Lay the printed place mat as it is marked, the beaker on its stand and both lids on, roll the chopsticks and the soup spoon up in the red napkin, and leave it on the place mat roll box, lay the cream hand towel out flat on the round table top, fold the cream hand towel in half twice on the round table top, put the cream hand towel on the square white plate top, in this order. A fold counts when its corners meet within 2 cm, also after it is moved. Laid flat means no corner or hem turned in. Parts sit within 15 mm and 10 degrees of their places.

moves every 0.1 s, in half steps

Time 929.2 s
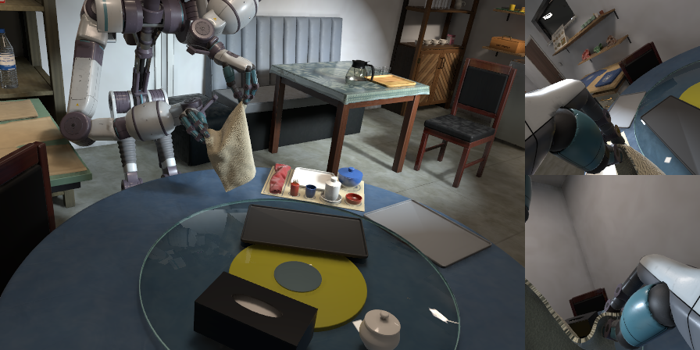C526 R463637606555537425445449434000t522547654i532565656m506556652e338662660 L494603614527596489407529524000t522453654i532437655m506440654e511508712

hold
hold
hold
hold
hold
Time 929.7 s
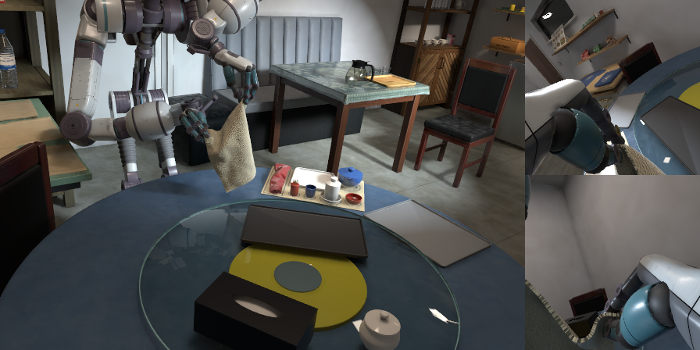C526 R463637606555537425445449434000t522547654i532565656m506556652e338662660 L495603614527596489407529524000t522453654i532437655m506440654e511508712

hold
R497496495501496504500 L500502500501510497500
R492492491500492507500 L501502502501520494500e526516519
R487490487499488510500 L501502504501526494500e540526529
R487490492498488511500 L502504506501526494500
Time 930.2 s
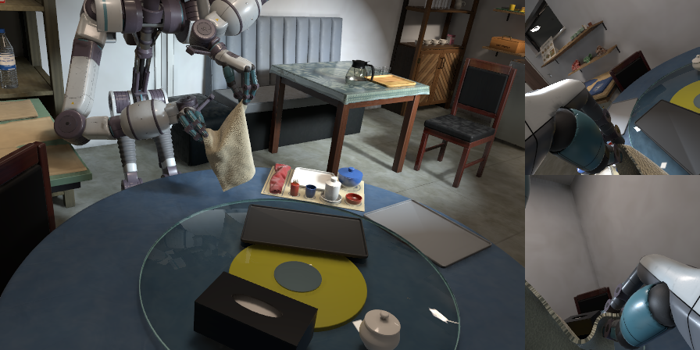C526 R461636604557540429451447431000t522547654i532565656m506556652e334660658 L495604615528595486412531536000t522453654i532437655m506440654e515511715

R487490492498488511500 L502504506499526496500
R489490490498488511500 L501502504498524494500
R490490488497488514500 L498506504498522494500e530522524
R490488488497488517500 L499508503497520492500e537536524
R492486488497490517500 L502514506495518492500e532536520
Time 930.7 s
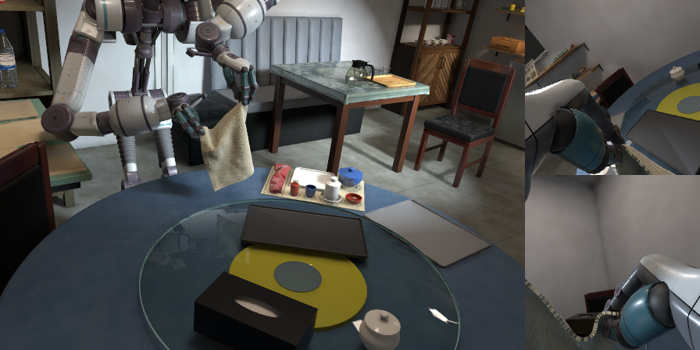C526 R458633601559545433465439428000t522547654i532565656m506556652e325655652 L495605615530593479423537552000t522453654i532437655m506440654e522515721

R495486489496490519500 L502516506492516491500
R495484489494488520500 L499516506490514492500
R492484488494488523500e473462465 L499518506490514492500e521530510
R492484488494488523500e475460466 L499520506489512490500e524540511
R497486488494488523500e476460468 L500520507489512490500e524542511
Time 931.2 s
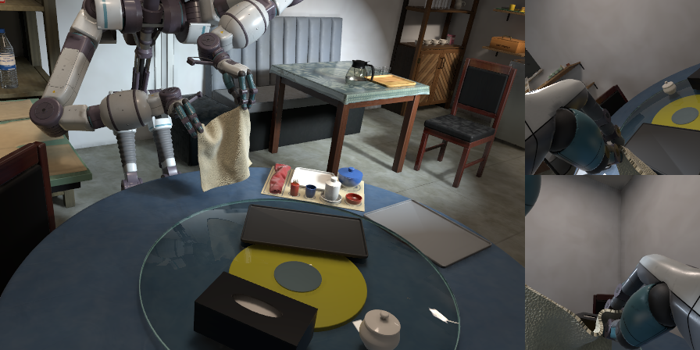C526 R457629599556553436485431429000t522547654i532565656m506556652e319647644 L495610616535588468433547557000t522453654i532437655m506440654e527522724

R497486488495488522500 L499520506489512490500e520538509
R495484489495488522500 L501520504489512490500e522538512
R495484489494488523500 L499520506489512490500t502475491e521542510
R494482487494488523500 L499516506489512490500e520542513
R495488489496488524500 L500520507489512490500e521546515
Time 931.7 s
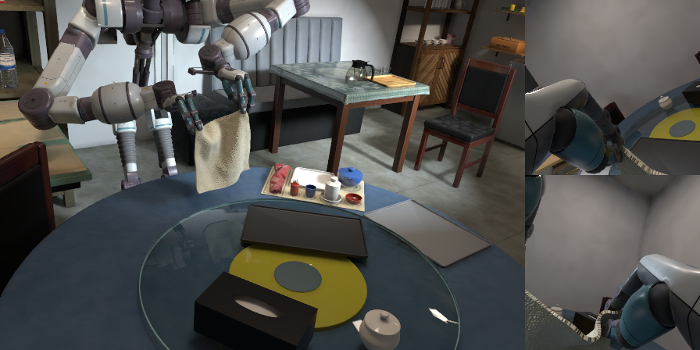C526 R456626596551561439506426433000t522547654i532565656m506556652e314637637 L495614617538582457444558559000t522453654i532436655m506439654e532532727

R497486488495490522500 L500522507489514490500e521542517
R497484488494490523500 L501518504489514490500e518540517
R496484491494488523500 L499520506492512491500e517542515
R496484491495488522500 L499518506491512489500e519544518
R495486489495488522500 L500518507489512490500e518544520
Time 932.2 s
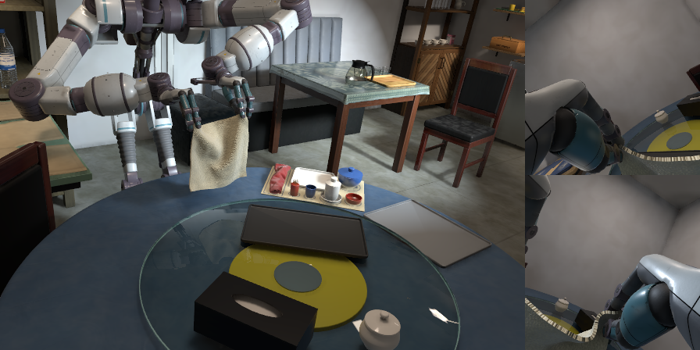C526 R455623593543567440527426438000t522547654i532565656m506556652e310627631 L495618618540574446456567559000t522453654i532436655m506439654e537542731

R496488491496490519500 L501518504491510494500e514542517
R497488492497492514500 L502512503492508495500e511536517
R498494497498496508500 L501508502495506496500e510534515
R498500497500498507500 L499508503498504497500e512528514
R499498498499498503500 L500502500e504520507
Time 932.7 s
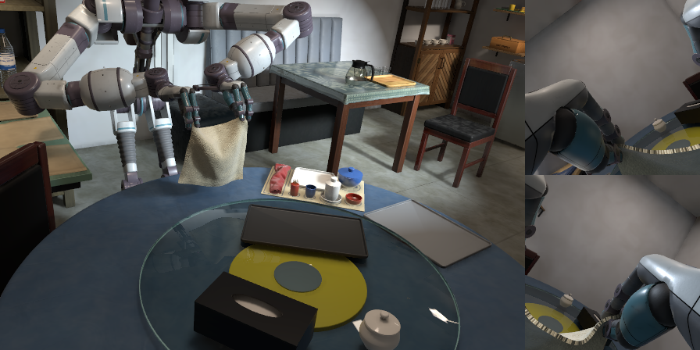C526 R454621592539570440537428441000t522548654i532565656m506556652e308621628 L495621619540570441462571559000t522453654i532436655m506439654e540551735

Le503506505
hold
hold
hold
hold
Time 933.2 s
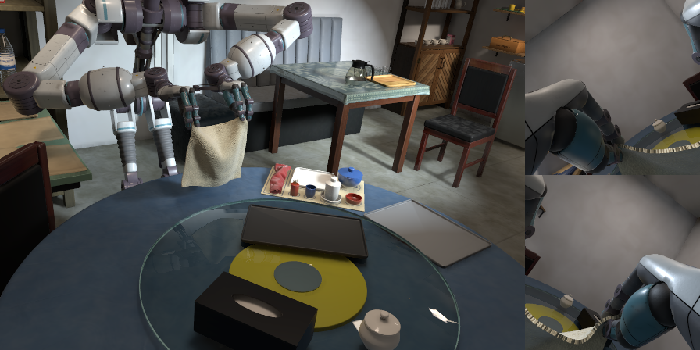C526 R454621592540570440537428441000t522548654i532565656m506556652e308620627 L495621619540570440462571558000t522453654i532436655m506439654e540552735

hold
hold
hold
hold
hold
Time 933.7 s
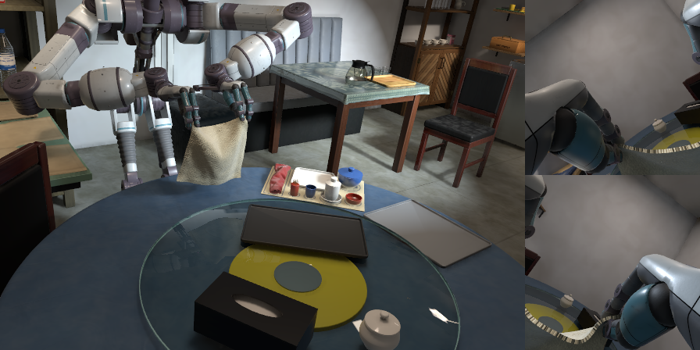C526 R454621592540570440537428441000t522548654i532565656m506556652e308620627 L495621619540570440462571558000t522453654i532436655m506439654e540552735

hold
hold
hold
hold
hold
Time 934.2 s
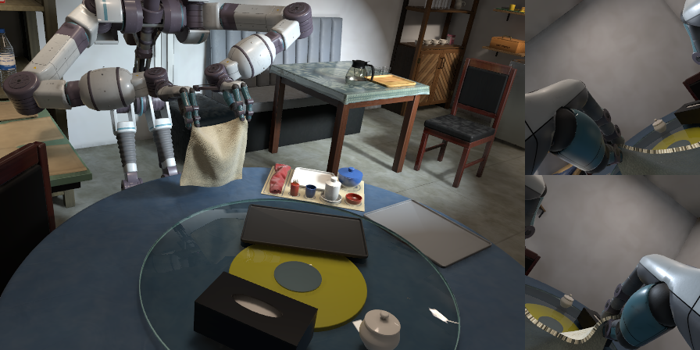C526 R454621592540570440537428441000t522548654i532565656m506556652e308620627 L495621619540570440462571559000t522453654i532436655m506439654e540552735

hold
hold
hold
hold
hold
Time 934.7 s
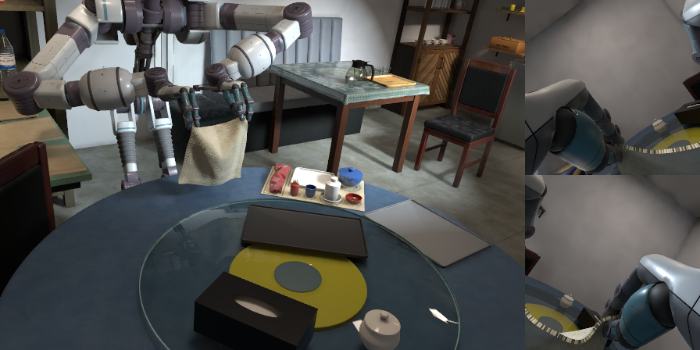C526 R454621592540570440537428441000t522548654i532565656m506556652e308620627 L495621619540570440462571559000t522453654i532436655m506439654e540552735

hold
hold
hold
hold
hold
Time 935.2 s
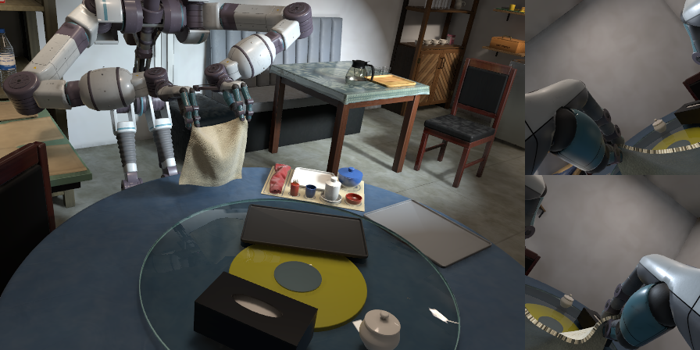C526 R454621592540570440537428441000t522548654i532565656m506556652e308620627 L495621619540570440462571559000t522453654i532436655m506439654e540552735

hold
hold
hold
hold
hold
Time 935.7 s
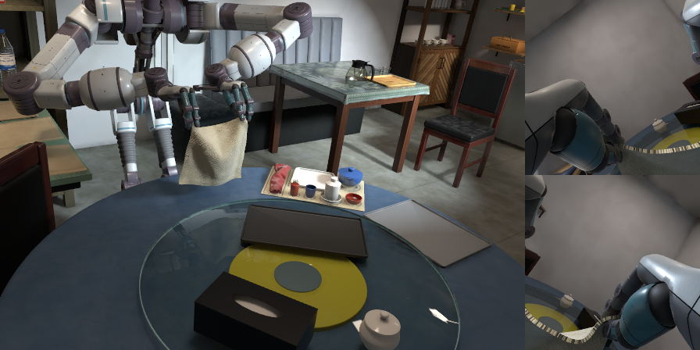C526 R454621592540570440537428441000t522548654i532565656m506556652e308620627 L495621619540570440462571559000t522453654i532436655m506439654e540552735

hold
hold
hold
R502502499 L500502500
R501506497 L502506499
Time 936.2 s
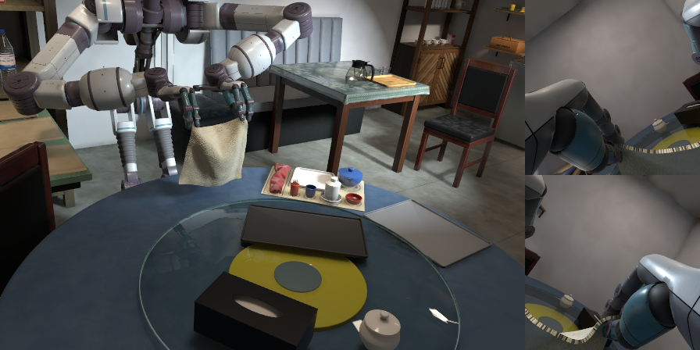C526 R454621591540570440537428441000t522548654i532565656m506556652e308620627 L495621619540570440462571558000t522453654i532436655m506439654e540552735

R501510494 L502510496500502500500
R501514494501498502500 L506514494
R502520492 L507520493
R501524490500498500500 L507524493500502500500e499506496
R500528488500496500500 L508528490
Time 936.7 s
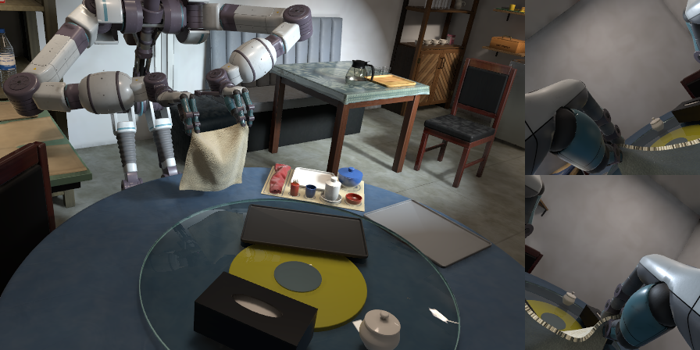C526 R454626590540570441539429442000t522548654i532565656m506556652e307622628 L496626617539570440463571559000t522453654i532436655m506439654e540555735

R501526487 L508528490501502502500
R501528487 L508528490
R502528489501496502500e495500503 L509526492501502502500e502526503
R500530488e492496503 L507526493e505536508
R500526488 L503526498500502500500e505538511
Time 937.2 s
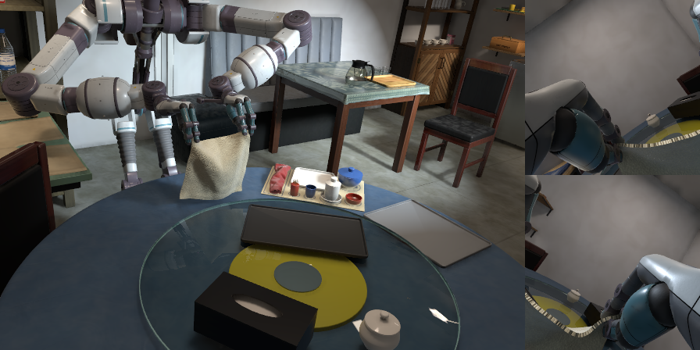C526 R454633586541571442541429442000t522548654i532565656m506556652e305622629 L498633615537571440462570560000t522453654i532436655m506439654e541560735

R500528493502498499500 L498524504
R499524496 L495522508
R496524501500498500500 L492522513
R493522507 L489520517
R490520511500498500500 L489516519
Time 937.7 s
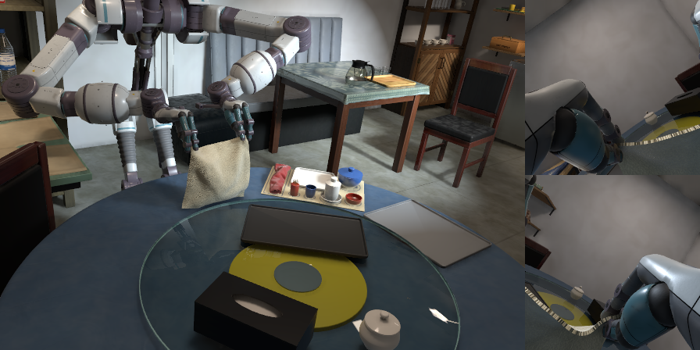C526 R454639586542571443542429443000t522548654i532565656m506556652e304624631 L497638617537571440463571560000t522453654i532436655m506439654e541566736

R488518515 L489518519e500508500
R488516518 L489520519e499510498
R489518519 L488518518e499510498
R488520518 L486518519e500512500
R488518518 L488518518e500512500
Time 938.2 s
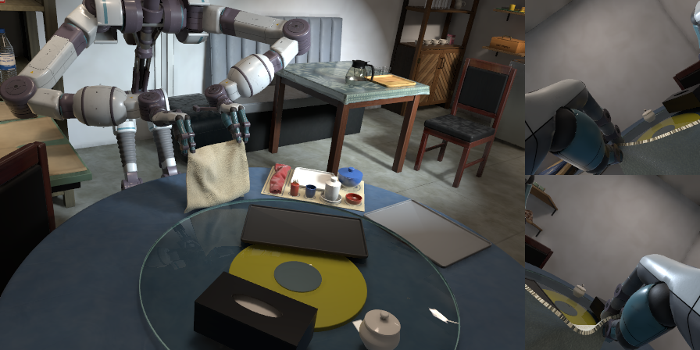C526 R451644591542571444542429443000t522548654i532565656m506556652e300626634 L493643622537571440463571560000t522453654i532436655m506439654e541569736

R488518518 L489520519e500514500
R489518519 L487522520e500514500
R489518519 L487522520e499514498
R487520520 L487522520e500518500
R487524520 L487524520e502534511
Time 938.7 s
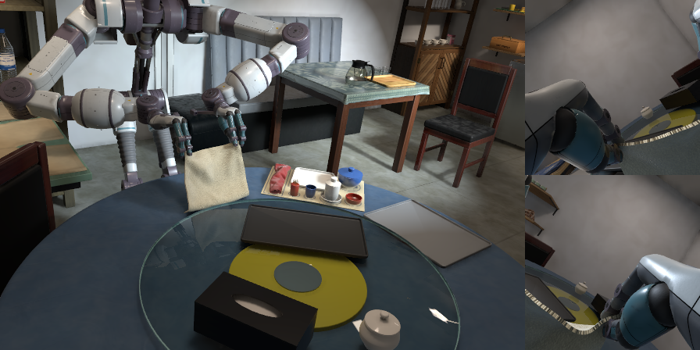C526 R448648595542571444542429443000t522548654i532565656m506556652e297629637 L491648627537571440463571560000t522453654i532436655m506439654e541573735

R487524520 L485524521e503548519
R489522519 L487524520e502542518
R488526522 L488526522e498530508
R487524520 L487526520e498518501
R486524519 L485526521
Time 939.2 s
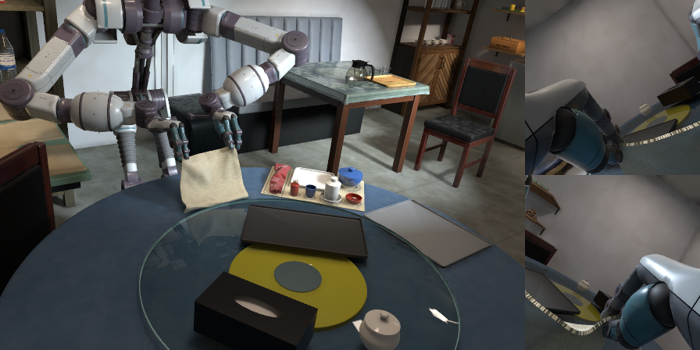C526 R444655601542571444542429443000t522548654i532565656m506556652e294631640 L487655633537571440463571560000t522453654i532436655m506439654e541581738

R490516511 L490518514
R496506505
hold
hold
hold
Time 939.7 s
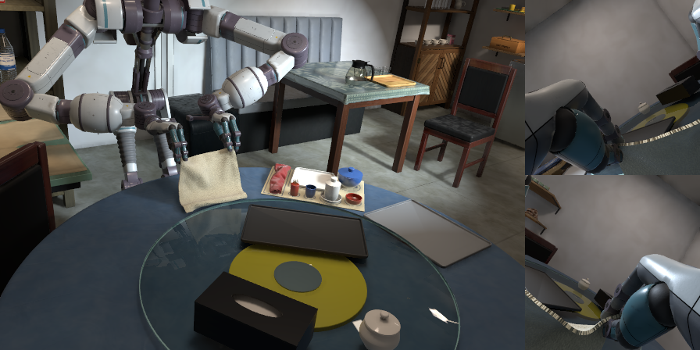C526 R443656602542571444542429443000t522548654i532565656m506556652e293632641 L486656634537571440463571560000t522453654i532436655m506439654e540583738

hold
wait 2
R495508508e497498499 L494510509
R489518517 L489520517
R485526521 L485526521
R485526521 L485524521e498532511
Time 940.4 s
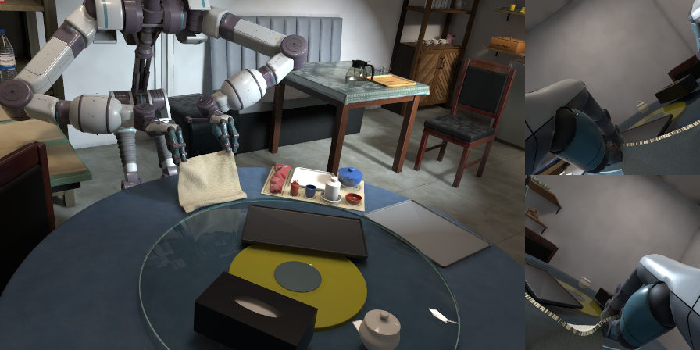C526 R442659605542571444542429443000t522548654i532565656m506556652e292633642 L484659637537571440463571560000t522453654i532436655m506439654e540586738

R486526523 L486526523e498542523
R488524522 L486528523e499540520
R488526522 L488526522
R487526520 L487526520
R486524519 L487524520
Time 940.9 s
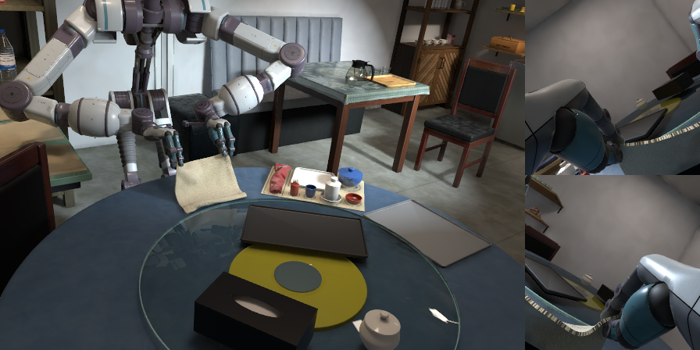C526 R438666610542571443542429443000t522548654i532565656m506556652e289635646 L481666642537571440463571560000t522453654i532436655m506439654e539595741

R487524520 L487524520
R487524520 L487526520e494530513
R489524519 L488524518e496538524
R489524519 L489524519e495536522
R489524519 L489522519e495526510
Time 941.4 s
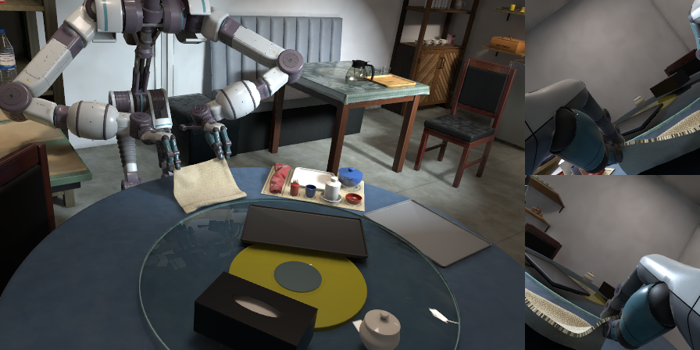C526 R435672615542571444542429443000t522548654i532565656m506556652e286637650 L477672647537571440463570561000t522453654i532436655m506439654e538602745

R488522518 L488520518
R488522518e493502507 L486524519
R488522518 L488524518
R489520517 L489522519e494528516
R488524518 L488522518e494538528
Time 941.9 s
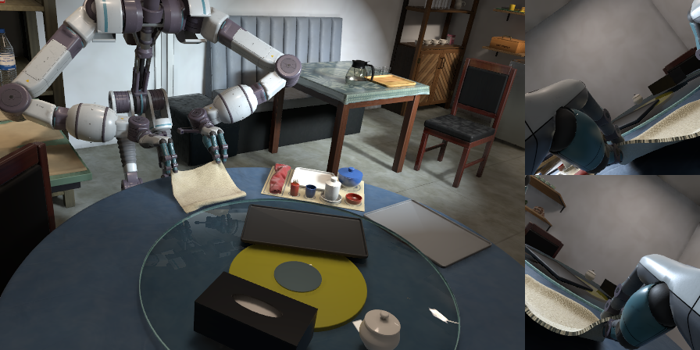C526 R432677619542571444542429443000t522548654i532565656m506556652e284638652 L475677651537571440463571560000t522453654i532436655m506439654e536608746

R488522518 L489522519e493534526
R488522518 L489520519e494524513
R489520517 L488520518e493516504
R489520517 L487520516e494516502
R489516517 L491516515
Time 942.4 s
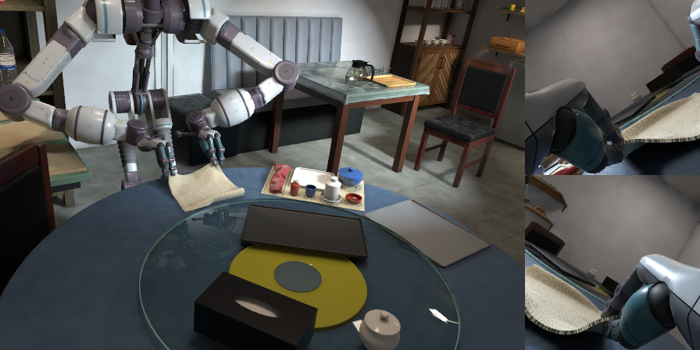C526 R429683624542571444542429443000t522548654i532565656m506556652e282640655 L471683656537571440463571561000t522453654i532436655m506439654e534614750

R489514517 L492514517
R491512515 L491510515e495520518
R490510514 L490510514e495524525
R490510514 L491512515e495524525
R492508513 L493510514e495518515
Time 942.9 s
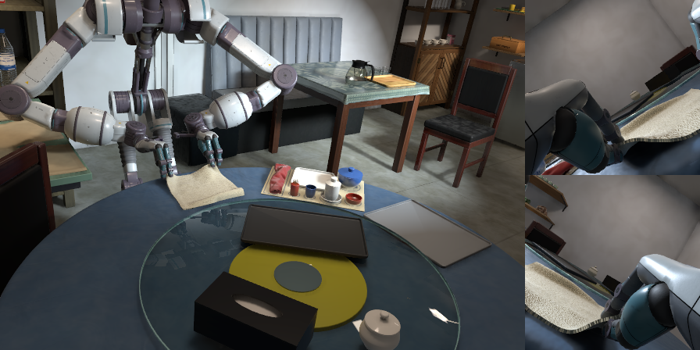C526 R426686628542571443542429443000t522548654i532565656m506556652e280641658 L469686660537571440463570561000t522453654i532436655m506439654e533619754

R493508514 L492506513
R493508512 L492506510
R494506509 L494506509
R497504507 L494506506
R498502504
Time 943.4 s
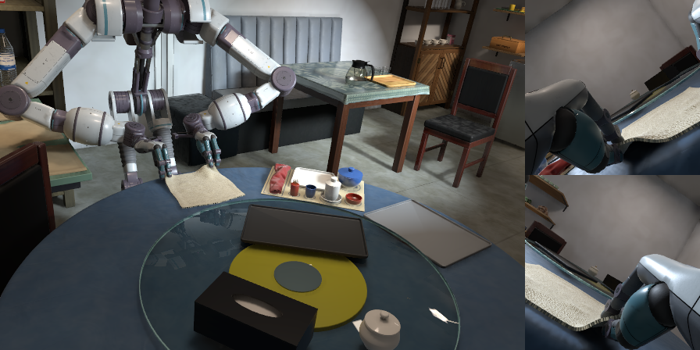C526 R425688630542571444542429443000t522548654i532565656m506556652e279641659 L467687663537571440463571561000t522453654i532436655m506439654e532622755

R499500503 L498500501
hold
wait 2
R501500497t502521493i497485494m500500499 L502500499t502477492i497513494m500506497
R501498494t501514496i497491496m500504501 L503498498t501485495i497508496m500502498
Rt500502499i498501499m499509502 L505498497t500497498i498497499m500494500
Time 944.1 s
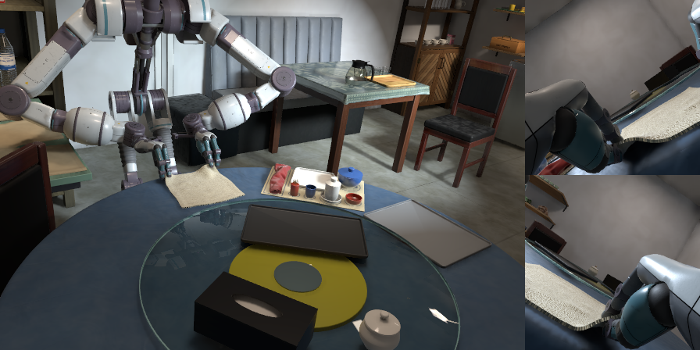C526 R425688630542571444542429443000t521548654i530566656m506557652e279641659 L467687663537571440463571561000t521452654i531435655m506439654e532622755

R501498494t501502500m499509503 L503496498t500498499i499499499m500496500
R501498497t501497500i500502499m500510502 L503498498t500502499i499497499m500493500
R501496494t502499500i500500499m500504501 L503496498t501501500m500495500
Rt502496499i500503498m500505500 L505498497t501505500i499495499m500492500
R501496494t502498500i500501499m500502500 L505496497t501504500m500497500
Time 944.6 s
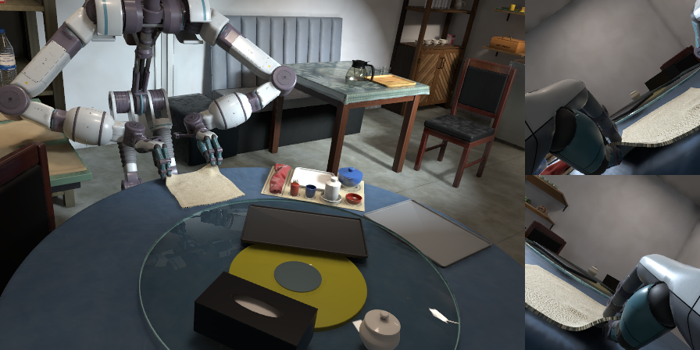C526 R425687629542571444542429443001t521547653i530569654m506568654e279641659 L468687662537571440463571561004t521454653i529430654m506429654e533621756

R501496494t501494500i500505499m500505500 L505496497t500505500i500494500m500496500
R501494494t500497500i500503500 L503496498i501498501m500498500
R502496496t499495500i500505501m500506500 L503496498t500505500i501496501m500495500
R502496496t499498500i500502501m500503500 L503496498t500502500i500498500m500498500
R501496494t499495500i500505501m500505500e502492492 L505494497t500505500i500495500m500495500
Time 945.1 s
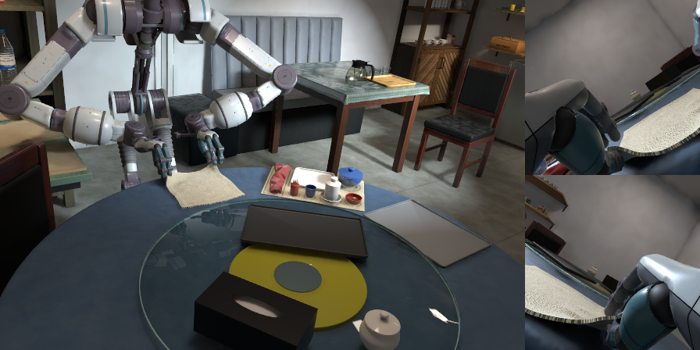C526 R425686628542571444542429443014t522541653i530575654m506575654e279641658 L469686661537571440463571561017t521461653i530424655m506423654e533620756

R499496496t500493500i500507500m500507500 Lt500507500i500493500m500493500
R499496498t500490500i500510500m500510500 L503498501t500510500i500491500m500491500
R495500503t500492500i500508500m500508500 L499500506501500502500
R493500507t500495500m500505500 L498498511
R489500509 L495500515e501500502
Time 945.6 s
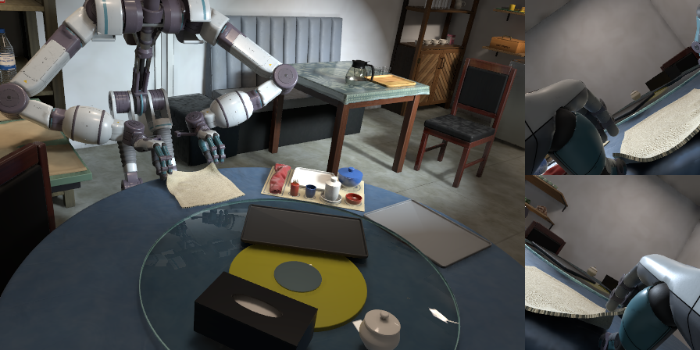C526 R425685628542571444542429443035t521530653i530586655m506586654e278639657 L470685662537571440463570561036t521471653i530414654m506414654e534619757

R486500512 L495502518
R484500513 L494500516
R486500512 L495500518
R486500512 L495500518
R486498512 L495498518
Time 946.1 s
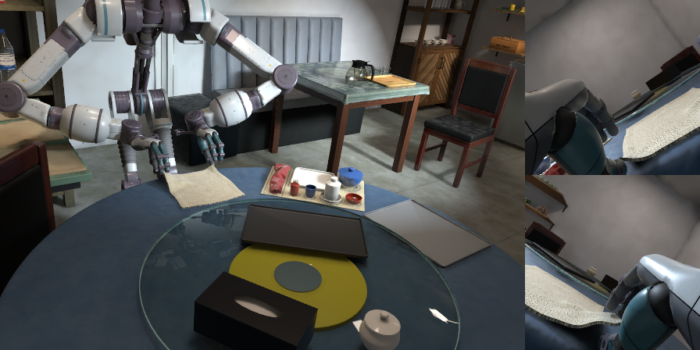C526 R421685631542571444542429443036t521530653i530587655m506587654e275639659 L468685666537571440463570561037t521471653i530414654m506414654e534620759

R485498514t500498500i500502500m500502500 L492498517t500502500i500498500m500498500e498510518
R485496514t500497500i500503500m500503500 L491496520i500497500m500497500
R485494517 L490494521t500502500
R484490520 L490490521
R484488520e488490500 L488490522e497512521
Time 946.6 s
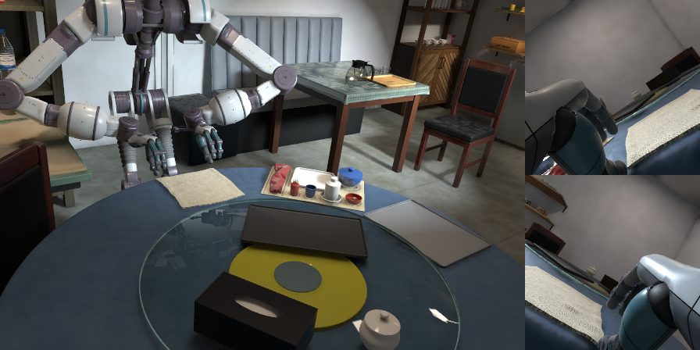C526 R417684635542571444542430443042t521527653i530589655m506589654e272637661 L466684672537571440463570561041t521473653i530411654m506411654e534622763

R484488520 L488488522e495516529
R486488519 L488488522e495516529
R486488519 L488488522
R485490517 L490490521
R488492515 L493492514
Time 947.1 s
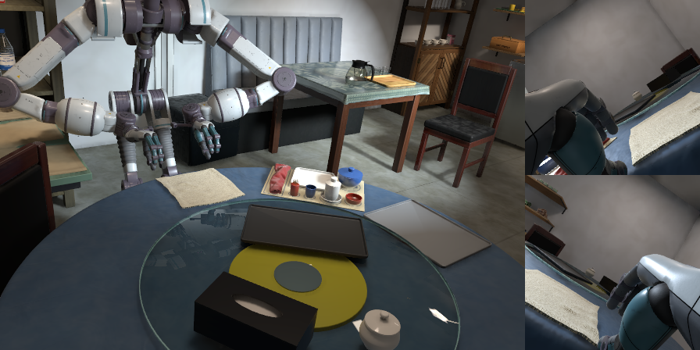C526 R413681640542571444542429443042t521527653i530589655m506590654e269635661 L463681677537571440463570561042t521473653i530411654m506411654e533625769

R494496509 L494496509
R498498504
hold
R500500500
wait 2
R502502499t500496500i500503500m500503500 L499502498t500504500i500496500m500496500
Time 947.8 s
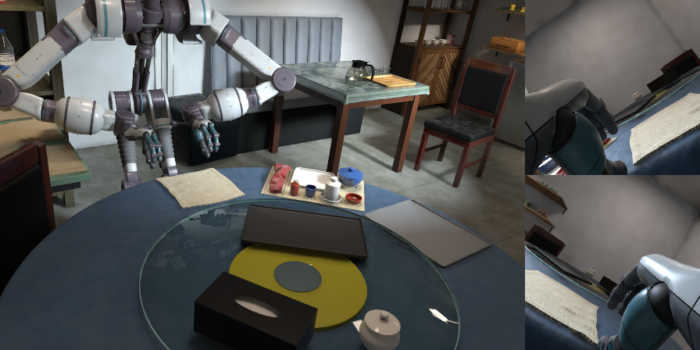C526 R412680641542571444542429443042t521527653i530589655m506590654e268634662 L462680678537571440463570561042t521473653i530411654m506411654e533625769

R503506498t500493500i500507500m500507500 L499504496t500508500i500493500m500493500
R506510498500502500500t500492500i500508500m500508500 L500508493500498500500t500508500i500492500m500492500
R508512497 L500512488
R509514496500502500500 L498516487
R508516495500502500500 L499516484497500499500
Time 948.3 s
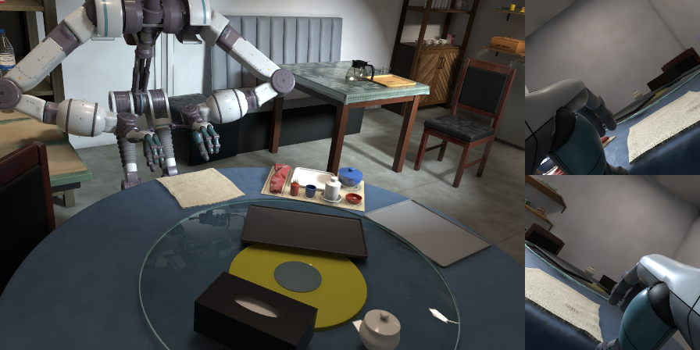C526 R414682641542571443542429443058t521519653i530598655m506598654e270637662 L462682677537571441463570561058t521481653i530402654m506402654e531627767

R509518496499504498500 L500516486e492508484
R509518496 L498516487500498500500e492506484
R509516496 L498516487500498500500e490508485
R510514493500502500500 L499516484
R509520496 L498520487
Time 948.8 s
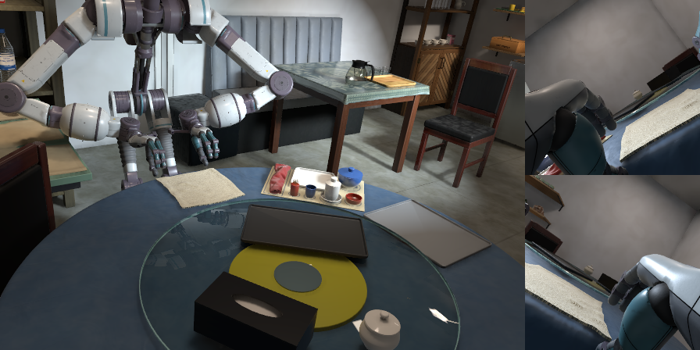C526 R416687639541570442540429442059t521518653i530598655m506598654e273640664 L462687672538570440462571559059t521481653i530402654m506402654e529629764

R512516497500502500500 L500516486
R509516496498502501500 L498516487500498500500
R509516496497504499500e516512499 L498516487499498498500
R509516496e516512499 L498518487
R509516496 L498516487
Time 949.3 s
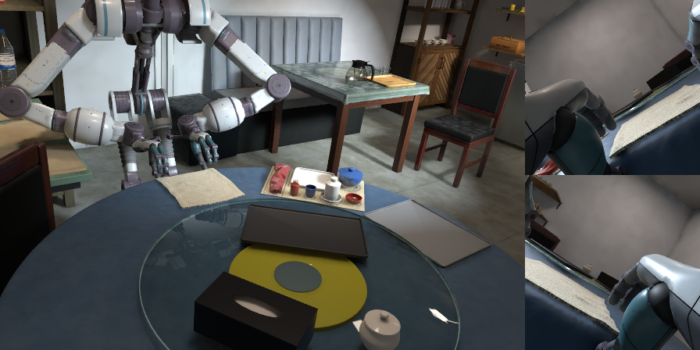C526 R419691638540569440538428442059t521518653i530598655m506598654e277644664 L462691669539570440462572559059t521481653i530402654m506402654e527631762

R504516495 L501516490
R502514496 L500514493
R503512498 L501514494
R503512498 L501512494e497502492
R502508499 L502510496e497500492
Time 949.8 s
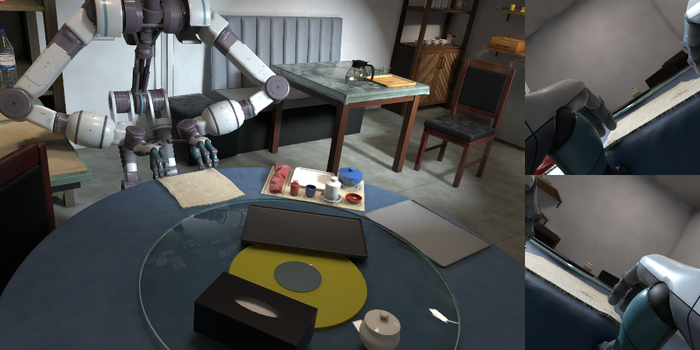C526 R420695637540569440538428442059t521518653i530598655m506598654e278646665 L462695667539570440462572559059t521481653i530402654m506402654e526633760

hold
R500502500 L500504500
hold
hold
hold
R500502500
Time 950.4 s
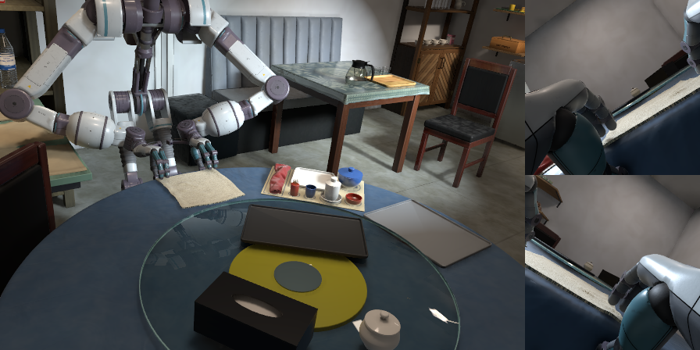C526 R420695637540569440538428442059t521518653i530598655m506598654e278646665 L462696667539570440462572559059t521481653i530402654m506402654e526633760

R500504500 L500504500
R500508500 L500506500
R500508500 L500508500
R500508500 L500508500
R500506500
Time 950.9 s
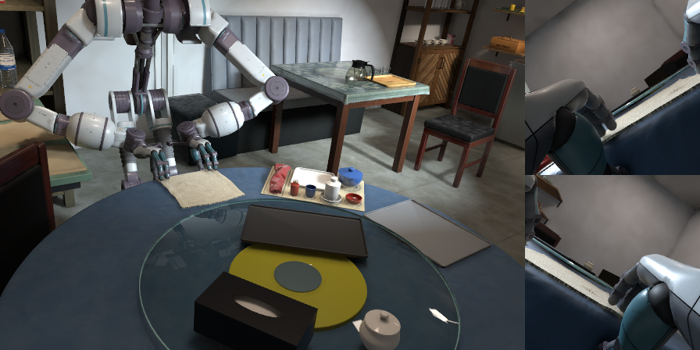C526 R420697637540569440538428442059t521518653i530598655m506598654e279646665 L462697667539570440462572559059t521481653i530402654m506402654e525634760

hold
R500502500
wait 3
R500502500 L500504500
hold
R500502500 L500504500
